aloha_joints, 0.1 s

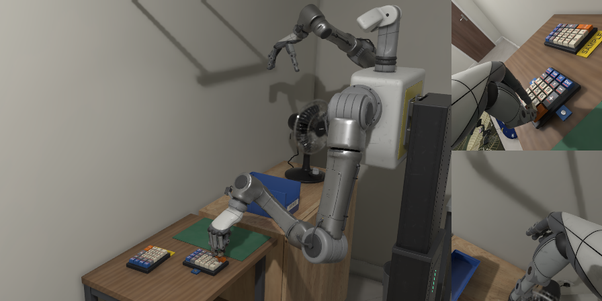R joints 76 77 -35 134 83 -101 75, 535 -257 1382, 0 0 -100, 100 -6 0, 104, tips 9 -10 133, 25 112 135, 7 113 135, -11 113 131. L joints -4 18 -22 114 -22 -108 94, 432 357 857, 2 -1 -100, -23 -97 1, 4, tips 16 -35 134, 17 -63 136, 7 -47 73, -11 -45 65. Torso joints 860. Base. Camera -365 1536 1647, 52 -80 -30, -83 -55 1
[-0.063, 0.321, -0.390, 1.987, -0.379, -1.878, 1.641, 0.04, 0.016, -0.035, 0.134, 0.017, -0.063, 0.136, 0.007, -0.047, 0.073, -0.011, -0.045, 0.065, 1.325, 1.336, -0.607, 2.346, 1.450, -1.768, 1.317, 1.00, 0.009, -0.010, 0.133, 0.025, 0.112, 0.135, 0.007, 0.113, 0.135, -0.011, 0.113, 0.131, 0.860, 0.000, 0.000, 0.000]

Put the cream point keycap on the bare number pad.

[-0.045, 0.223, -0.299, 1.916, -0.455, -1.948, 1.688, 0.00, 0.016, -0.041, 0.133, 0.018, -0.057, 0.134, 0.007, -0.047, 0.073, -0.011, -0.045, 0.065, 1.323, 1.337, -0.607, 2.348, 1.449, -1.767, 1.319, 1.00, 0.009, -0.010, 0.133, 0.025, 0.112, 0.135, 0.007, 0.113, 0.135, -0.011, 0.113, 0.131, 0.860, 0.000, 0.000, 0.000]
